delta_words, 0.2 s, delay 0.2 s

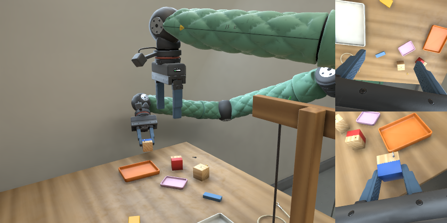R -105 408 1037, 14 65 -75, -98 -1 -19, 39. L -6 176 683, -3 100 0, -41 -1 91, 94. Camera 467, -1 26 97, 100 5 0

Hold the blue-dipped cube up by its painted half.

R right 19 up 39 near 48 tipaway 1 tipleft 6 close 10 L left 11 down 44 away 77 tipaway 1 cw 5 tipleft 8 close 34
